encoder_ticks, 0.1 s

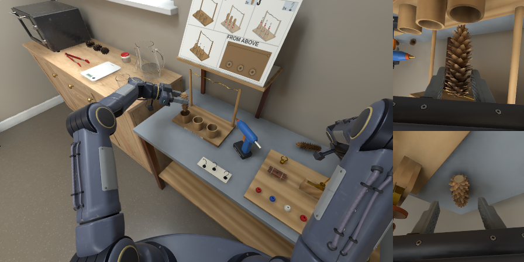R joints -1 35 -39 91 -45 41 -100, 448 -558 64, -3 -59 -81, 97 16 -16, 62. L joints 11 60 6 45 45 69 81, 712 121 151, 28 -88 -39, 95 30 0, 40. Torso joints 391. Base. Camera 53 7 650, 67 6 -74, 9 -100 0
2036,2451,1599,3084,1541,2512,915,62,2172,2734,2112,2556,2563,2835,2967,40,391,0,0,2048

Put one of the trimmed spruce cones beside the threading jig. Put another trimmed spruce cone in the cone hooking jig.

2061,2477,1601,3078,1541,2483,921,62,2181,2754,2115,2562,2566,2822,2941,30,391,0,0,2048
